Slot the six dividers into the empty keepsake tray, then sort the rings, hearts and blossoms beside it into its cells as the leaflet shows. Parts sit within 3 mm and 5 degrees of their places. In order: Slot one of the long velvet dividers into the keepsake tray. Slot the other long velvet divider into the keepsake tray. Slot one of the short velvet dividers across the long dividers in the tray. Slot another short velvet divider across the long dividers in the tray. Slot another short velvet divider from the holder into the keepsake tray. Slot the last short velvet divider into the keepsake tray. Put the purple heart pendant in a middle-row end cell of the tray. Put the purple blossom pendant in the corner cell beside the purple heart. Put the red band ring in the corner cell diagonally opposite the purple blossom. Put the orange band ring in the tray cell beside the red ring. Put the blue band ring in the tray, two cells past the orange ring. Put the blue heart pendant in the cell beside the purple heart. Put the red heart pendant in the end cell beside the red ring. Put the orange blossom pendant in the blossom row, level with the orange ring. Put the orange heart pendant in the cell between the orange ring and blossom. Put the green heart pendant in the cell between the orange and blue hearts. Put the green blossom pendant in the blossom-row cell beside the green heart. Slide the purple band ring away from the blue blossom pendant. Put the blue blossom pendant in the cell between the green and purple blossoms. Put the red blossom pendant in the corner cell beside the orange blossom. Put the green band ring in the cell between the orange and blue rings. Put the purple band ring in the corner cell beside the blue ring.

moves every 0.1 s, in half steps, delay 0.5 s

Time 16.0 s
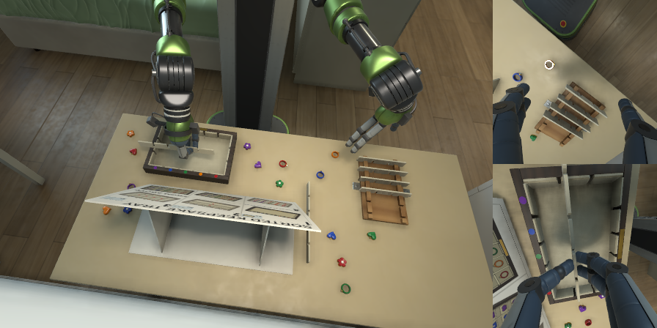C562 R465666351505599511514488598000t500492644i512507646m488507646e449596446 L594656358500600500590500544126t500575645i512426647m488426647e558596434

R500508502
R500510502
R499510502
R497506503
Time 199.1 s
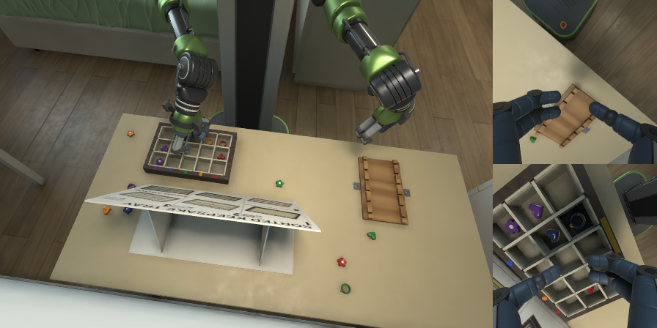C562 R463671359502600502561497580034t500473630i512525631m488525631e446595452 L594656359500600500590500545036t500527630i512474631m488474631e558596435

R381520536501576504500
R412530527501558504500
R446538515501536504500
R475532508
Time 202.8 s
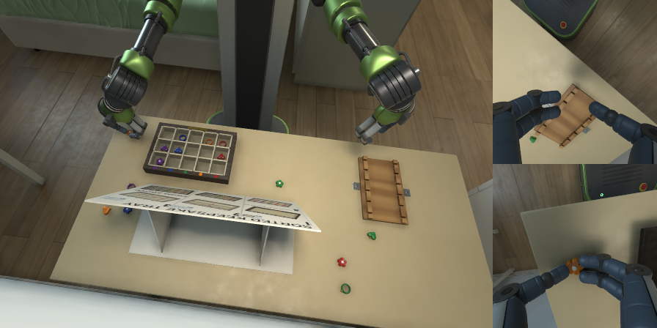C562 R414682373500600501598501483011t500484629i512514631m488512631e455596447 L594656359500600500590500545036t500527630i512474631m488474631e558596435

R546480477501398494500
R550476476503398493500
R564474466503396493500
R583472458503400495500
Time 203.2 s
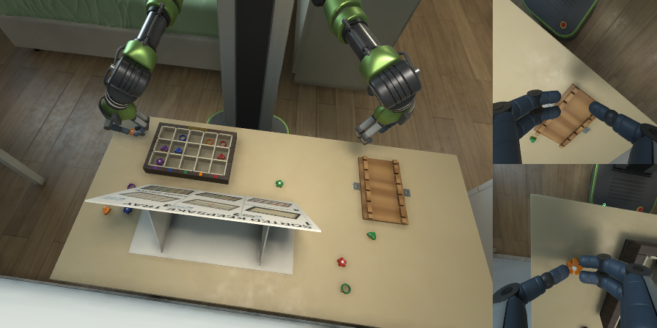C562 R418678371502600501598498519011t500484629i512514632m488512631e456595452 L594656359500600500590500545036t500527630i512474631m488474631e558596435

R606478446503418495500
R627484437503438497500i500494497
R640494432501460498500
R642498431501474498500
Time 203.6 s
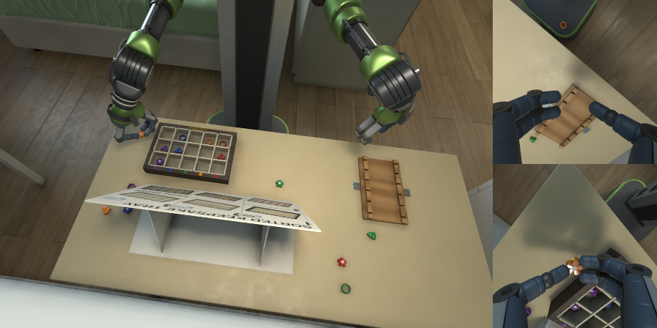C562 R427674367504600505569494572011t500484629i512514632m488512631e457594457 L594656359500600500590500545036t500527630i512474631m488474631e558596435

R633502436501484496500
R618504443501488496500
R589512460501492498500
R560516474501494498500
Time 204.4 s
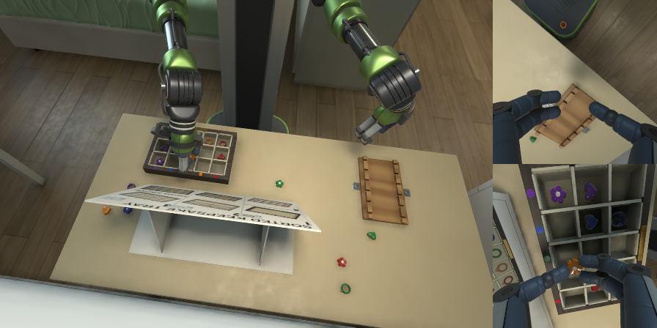C562 R466671346501600510516490598011t500484629i512514632m488512631e450597441 L594656359500600500590500544036t500527630i512474631m488474631e558596435

hold
Rt500503500i500494496
hold
hold
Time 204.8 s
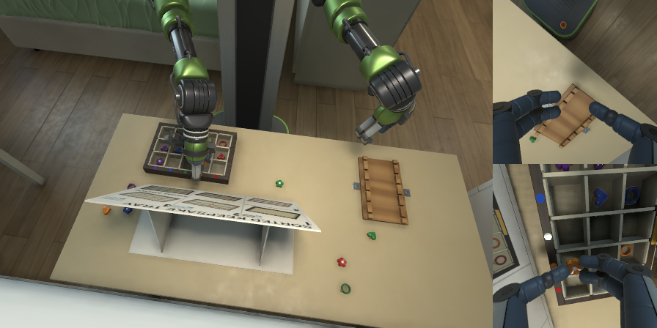C562 R474673343501599510514490599011t500484629i512514632m488512631e451597435 L594656359500600500590500545036t500527630i512474631m488474631e558596435

R500508500498500500500i500495497m500498499
R500514498t500503498
R500512498
hold
hold
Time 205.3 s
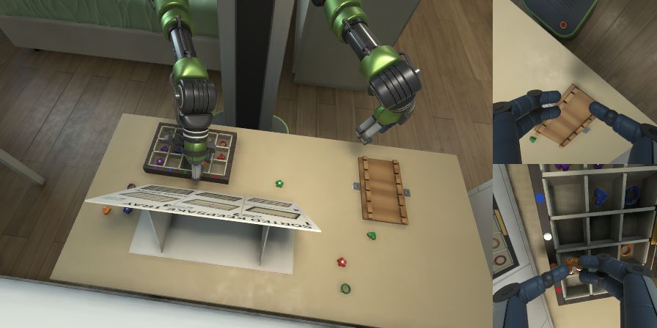C562 R474673343502599510514489598012t500484630i512514631m488512631e451597435 L594656359500600500590500545036t500527630i512474631m488474631e558596435

hold
Rt500501500i500498499m500499500
Rt500500501i500499500m500499500
Rt500498500i500502500m500502500
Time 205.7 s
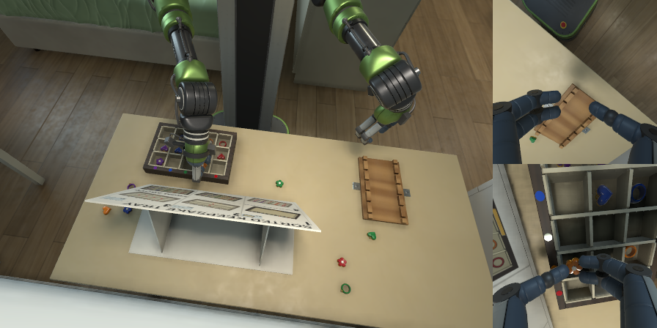C562 R474675342501600510514490599011t500484630i512514631m488512631e452597434 L594656359500600500590500545036t500527630i512474631m488474631e558596435

Rt500497500i500503500m500503500
Rt500495500i500504499m500504499
Rt500490501i500508500m500510500
Rt500489501
Rt500490501i500505500m500506500
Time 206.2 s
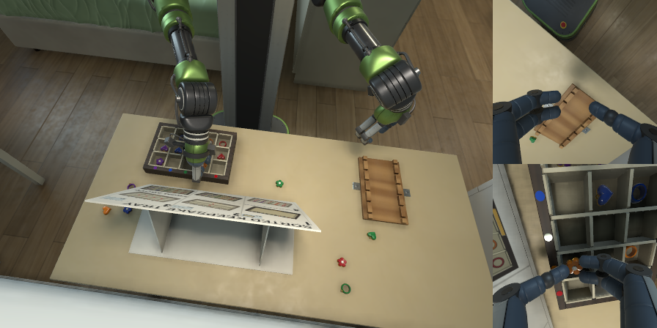C562 R474675342501600510514490599012t500484630i512514631m488512631e452597434 L594656359500600500590500545036t500527630i512474631m488474631e558596435

Rt500490502
R500502500t500491502
R498492500
R496470501t500494502
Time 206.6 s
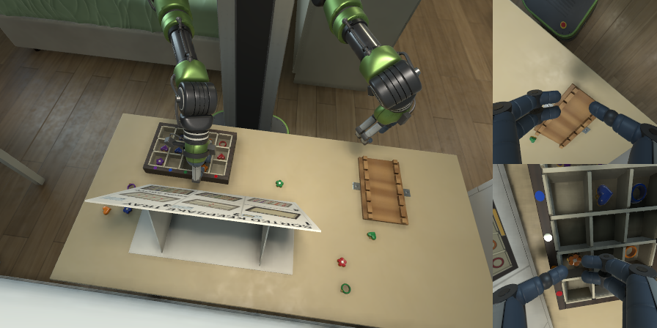C562 R474675342501600510514490599019t500481629i512518631m488517631e452597434 L594656359500600500590500545036t500527630i512474631m488474631e558596435

R480446501500506500500
R449426500498514500500t500504500
R409434499496524501500t500506500
R373456493494532501500
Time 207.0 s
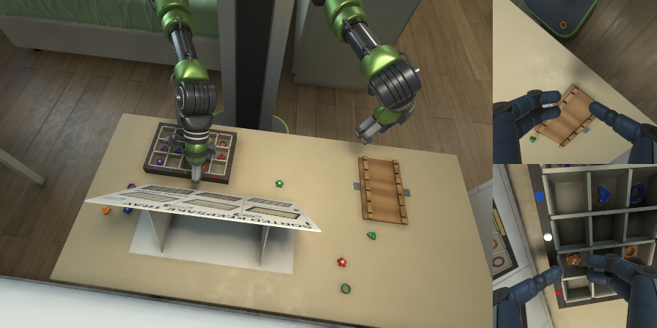C562 R474675342501600509514491599031t500474628i512523631m488523631e452597434 L594656359500600500590500545036t500527630i512474631m488474631e558596435

R354480481495536503500t500504500
R349492462495538503500
R356498439495536503500
R364500419495534505500
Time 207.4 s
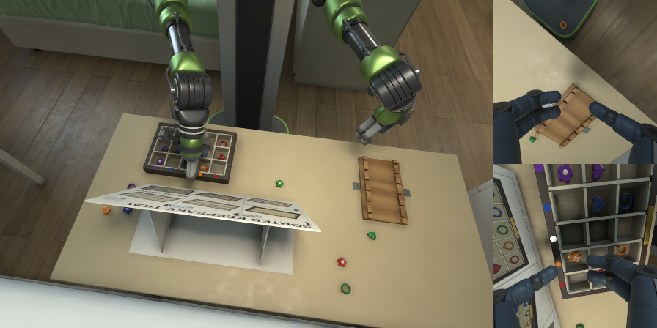C562 R471667342502600509517491598036t500470630i512523631m488523631e451597437 L594656358500600500590500545036t500527630i512474631m488474631e558596435

R372500403495532505500
R378504393493530506500
R392518398495528505500
R410540414495522505500
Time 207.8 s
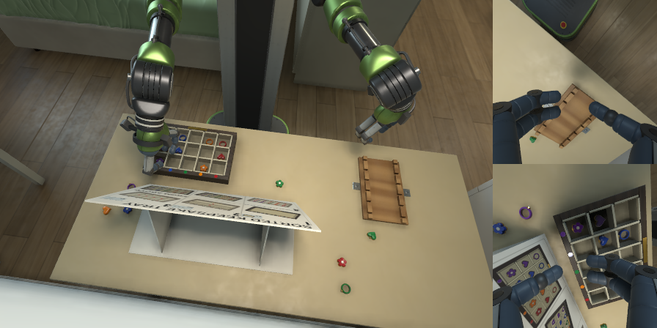C562 R447662339503600505537494593030t500476630i512523631m488523631e451597438 L594656359500600500590500545036t500527630i512474631m488474631e558596435

R436554439497516503500
R465558467
R487544487
R500524498
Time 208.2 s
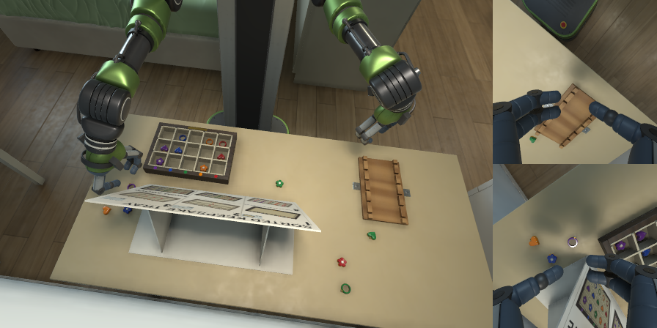C562 R424662323502600502555497584029t500476630i512523631m488523631e449596421 L594656359500600500590500545036t500527630i512474631m488474631e558596435

R500508502499500502500
L500500502
hold
hold
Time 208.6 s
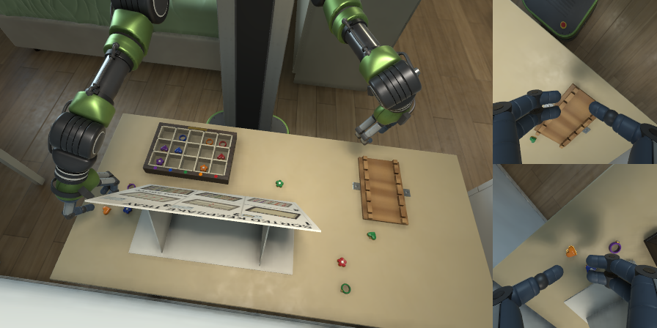C562 R411671311501600501564499577029t500476630i512523631m488523631e443591405 L594656359500600500590500544036t500527630i512474631m488474631e558596435

hold
hold
R502516500
R502532500
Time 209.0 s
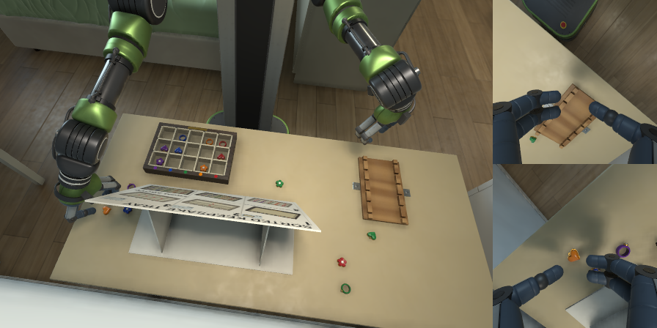C562 R411674310500600500564500577029t500476630i512523631m488523631e443591403 L594656359500600500590500545036t500527630i512474631m488474631e558596435

R500542500
R500538500
R500526502
hold
hold
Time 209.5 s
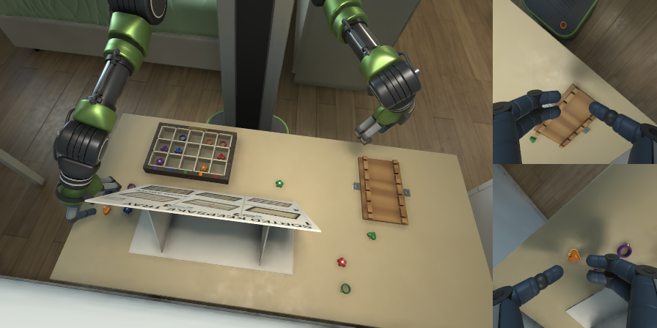C562 R411676310500600500564500577029t500476630i512523631m488523631e443591403 L594656359500600500590500545036t500527630i512474631m488474631e558596435

R500498502
hold
Rt500505500i500495500m500496500
R499502502m500495500
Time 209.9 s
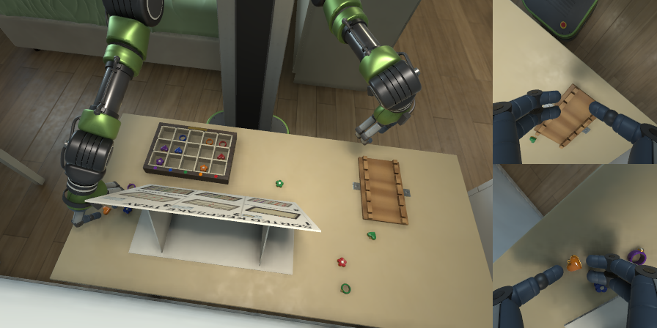C562 R411682310500600500564500577029t500476630i512523631m488523631e442589399 L594656359500600500590500545036t500527630i512474631m488474631e558596435

R499506502t500506500i500495500m500495500
R499506502t500506500i500495500m500495500
R499504502t500505500i500495500m500495500
Rt500506500i500495500m500495500
Rt500505500i500495500m500495500
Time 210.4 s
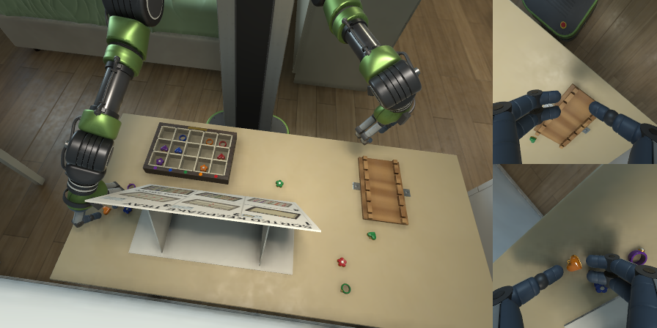C562 R411682310500600500564500577028t500477630i512522631m488522631e442589399 L594656359500600500590500545036t500527630i512474631m488474631e558596435

Rt500505500i500495500m500495500
Rt500500499i500500499m500495500
Rt500502499i500498499m500499499
Rt500504497i500497498m500497498
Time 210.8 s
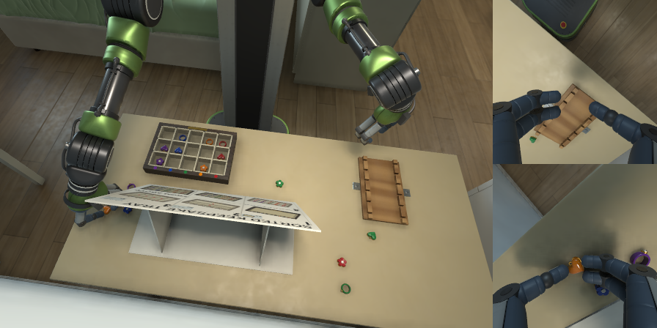C562 R410683310500600500564500577014t500484630i512516631m488516631e442589398 L594656359500600500590500545036t500527630i512474631m488474631e558596435

Rm500498498
Rt500503498i500498499m500498498
hold
hold
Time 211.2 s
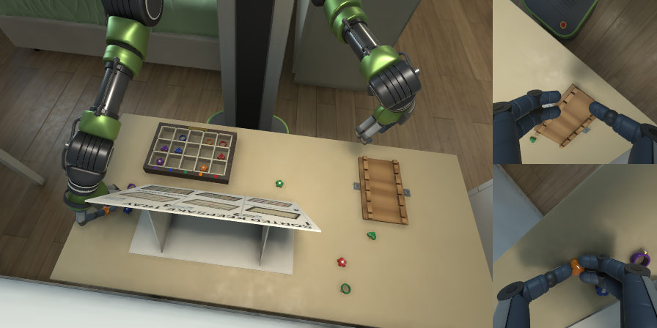C562 R410683310500600500564500577008t500488630i512513632m488513632e442589398 L594656359500600500590500545036t500527630i512474631m488474631e558596435

R492496510
R482494521
R476494528i500497499
R474496529t500501500i500498499m500498499
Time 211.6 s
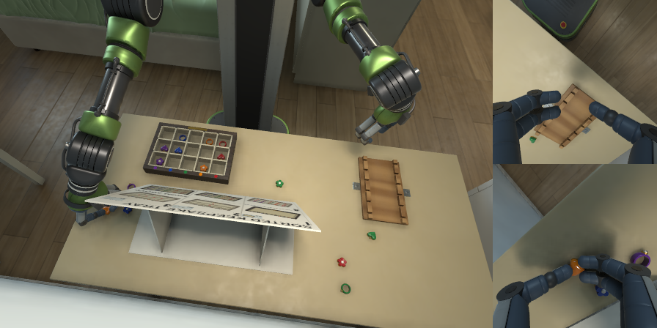C562 R410683310500600500564500577007t500488629i512513631m488513631e442589398 L594656359500600500590500545036t500527630i512474631m488474631e558596435

R474498529
R475498526m500498499
R483498516t500502500
Ri500498499m500498499
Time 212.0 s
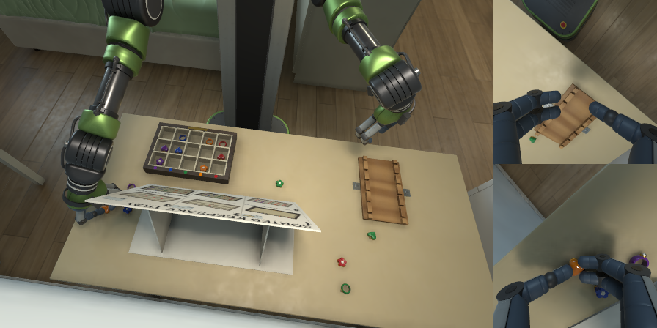C562 R409683311500600500564500577005t500489628i512512630m488512630e441589400 L594656359500600500590500545036t500527630i512474631m488474631e558596435

R499498502
Rm500497499
Rt500502499i500497499
Ri500498499m500498499
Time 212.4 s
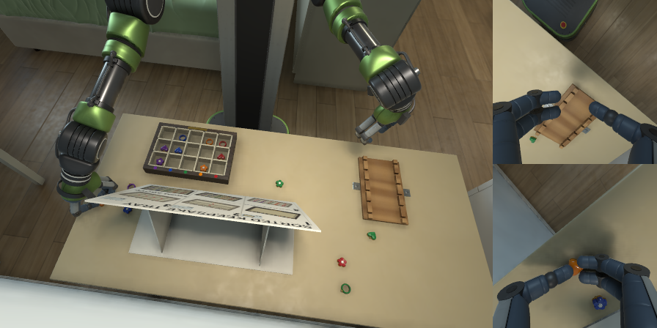C562 R405683316500600500564500577005t500489629i512511630m488512630e441591404 L594656359500600500590500545036t500527630i512474631m488474631e558596435

Rt500501500i500499500m500499500
Rt500499500i500501500m500501500
Rt500498500i500503500m500503500
Rt500496500i500504500m500504500
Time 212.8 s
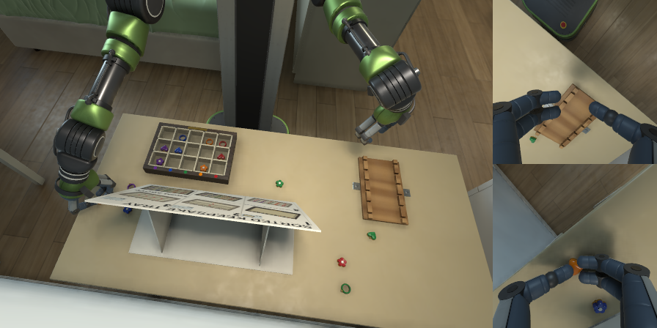C562 R404683317500600500564500577005t500490629i512511630m488512630e441591405 L594656359500600500590500545036t500527630i512474631m488474631e558596435

Rt500495500i500505500m500505500
Rt500488500i500510500m500510500
Ri500508500m500508500
hold
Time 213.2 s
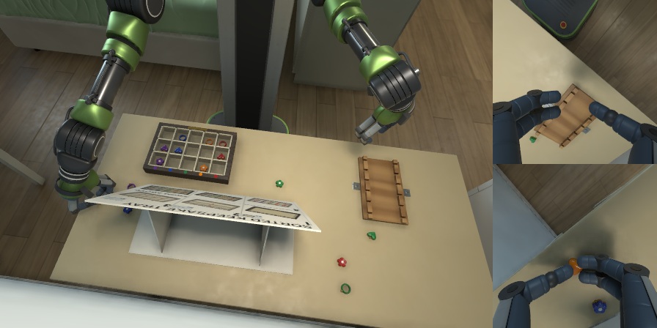C562 R404683317500600500564500577005t500489629i512511631m488512631e441591405 L594656359500600500590500545036t500527630i512474631m488474631e558596435

hold
R500496502
R500480502500502500500
R500464502500508500500
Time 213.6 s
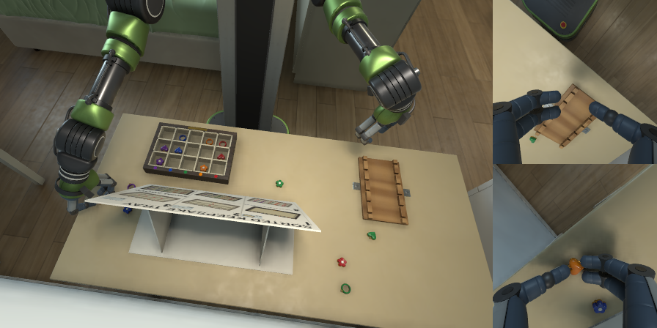C562 R404683317500600500564500577016t500483629i512517631m488517630e441591405 L594656359500600500590500545036t500527630i512474631m488474631e558596435

R500454502500528500500
R499454502500550500500
R499466502500562500500
R498480500500564500500
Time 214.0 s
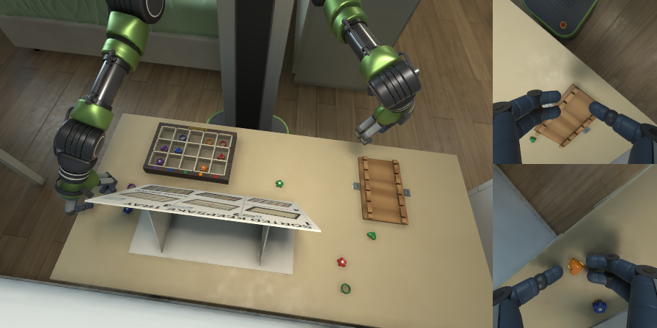C562 R404682317500600500564500577029t500476629i512523631m488523631e441591405 L594656359500600500590500545036t500527630i512474631m488474631e558596435

R500492500500552500500
R500496500500538500500
R500500502500522500500
R500498502
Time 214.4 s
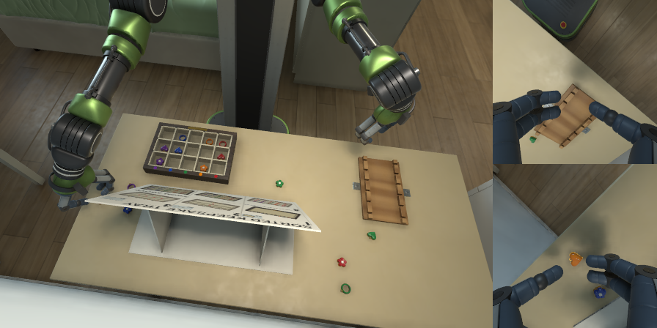C562 R404676317500600500575500567030t500476629i512523631m488523631e442592407 L594656359500600500590500545036t500527630i512474631m488474631e558596435

hold
hold
hold
hold
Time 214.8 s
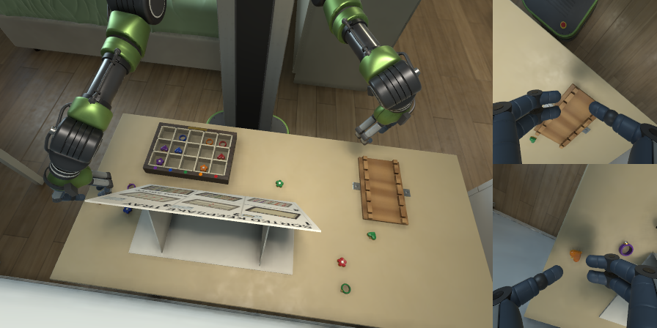C562 R403673317500600500592500538030t500476629i512523631m488523631e442591403 L594656359500600500590500545036t500527630i512474631m488474631e558596435

hold
R500500502500488500500
R500504502500474500500
R502508501500456500500
R502510501500442500500
R502518501500438502500
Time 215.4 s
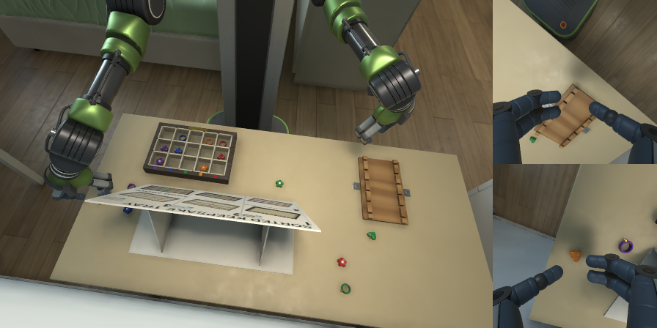C562 R403673317500600500594500534030t500476629i512523631m488523631e442590402 L594656359500600500590500545036t500527630i512474631m488474631e558596435

R500528502500444502500
R500536502500464500500
R500536502
R500524502
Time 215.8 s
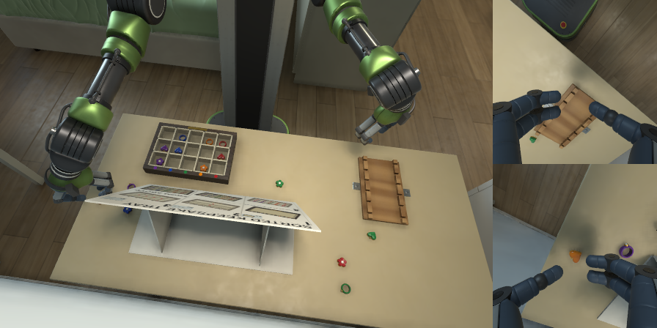C562 R404674317500600500588500547030t500476629i512523631m488523631e442591404 L594656359500600500590500545036t500527630i512474631m488474631e558596435

hold
hold
hold
R501500504498500500500t500504500i500496500m500496500
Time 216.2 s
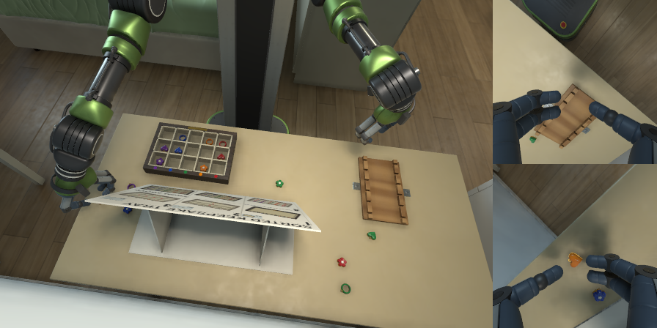C562 R404679317499600501568500573030t500476629i512523631m488523631e442592406 L594656359500600500590500545036t500527630i512474631m488474631e558596435

R501502504t500505500i500495500m500495500
R501504504i500495500m500495500
Rt500505500i500495500m500495500
Rt500505500i500495500m500495500
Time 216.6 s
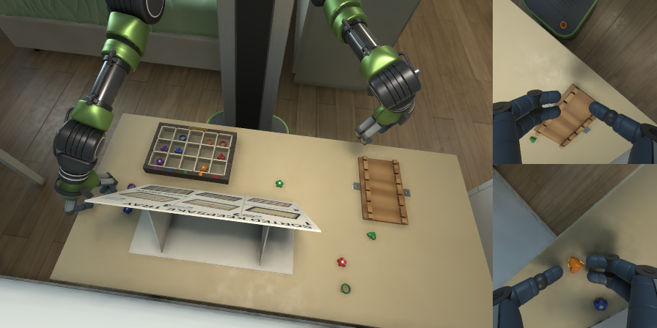C562 R404682317500600501567499574030t500476629i512523631m488523631e441591405 L594656359500600500590500545036t500527630i512474631m488474631e558596435

Rt500505500i500495500m500495500
Rt500505500i500495500m500495500
Rt500505500i500495500m500495500
Rt500505500i500495500m500495500
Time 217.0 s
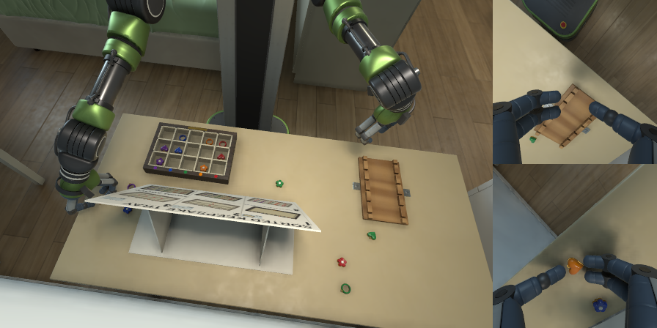C562 R404683317500600500567500574022t500480629i512519631m488519631e441591405 L594656359500600500590500545036t500527630i512474631m488474631e558596435

Rt500505500i500495500m500495500
Rt500501499i500499499m500499499
Rt500502498i500498498m500498498
Rt500503497i500497497m500497497
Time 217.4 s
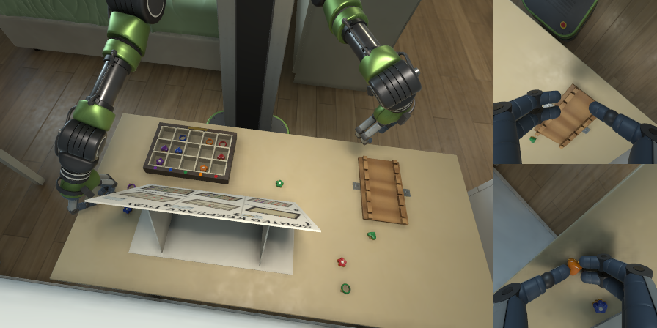C562 R404683317500600500567500574011t500486629i512513631m488514631e441591405 L594656359500600500590500545036t500527630i512474631m488474631e558596435

R498500500
hold
Rm500497499
R500498502
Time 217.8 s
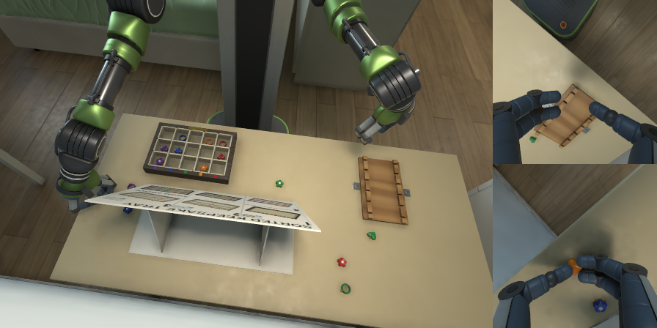C562 R404683317500600500567500574005t500489630i512511632m488511632e441591405 L594656359500600500590500545036t500527630i512474631m488474631e558596435

R500492502
R500482502
R503458503
R510436508500498500500
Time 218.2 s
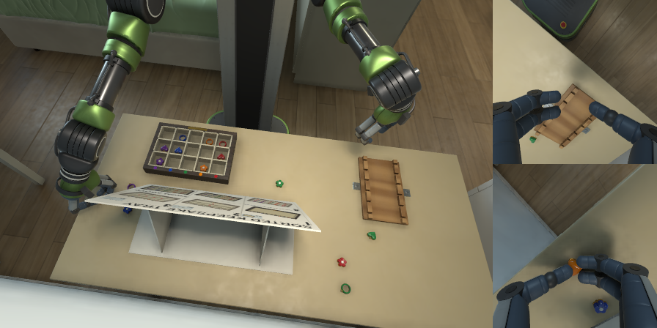C562 R404683317500600500567500574005t500489629i512511631m488511630e441591405 L594656359500600500590500545036t500527630i512474631m488474631e558596435

R538416520500492500500
R570412537502484500500
R606434557502474500500
R632462570501468498500
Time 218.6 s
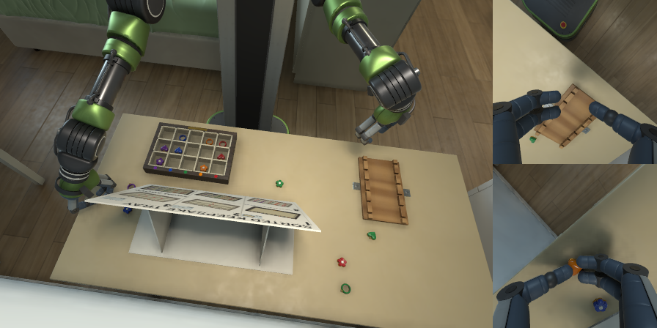C562 R404682317500600500567500574005t500489629i512511631m488511631e441591406 L594656359500600500590500545036t500527630i512474631m488474631e558596435

R644486577501466498500
R648496578501466498500
R648500578503464497500
R648502578503464497500
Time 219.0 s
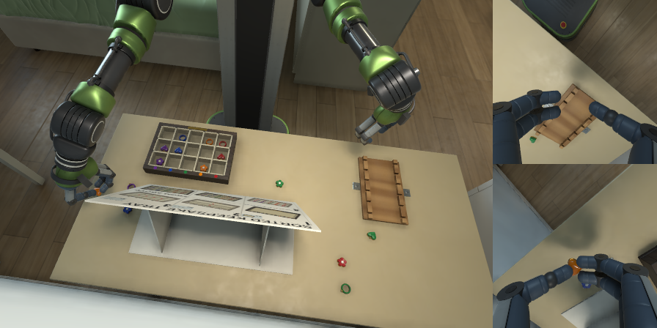C562 R409669320500600500564500577004t500489629i512511631m488511631e445594415 L594656359500600500590500545036t500527630i512474631m488474631e558596435

R650502578503464497500
R648506578501466498500
R634520571501468498500
R613534562501472498500
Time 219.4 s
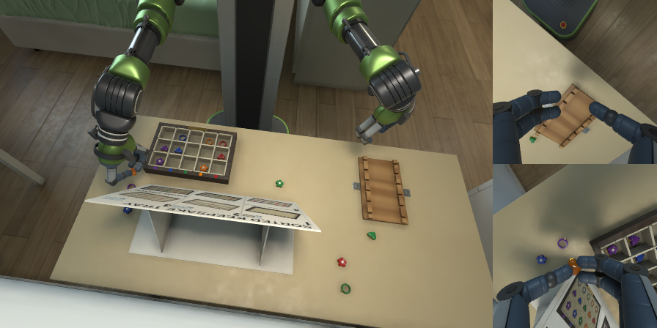C562 R433664332500600501547500588004t500489629i512511631m488511631e451597433 L594656359500600500590500545036t500527630i512474631m488474631e558596435

R578546541501482498500
R542548523501490498500
R517536510
R505518503t500503499m500496497
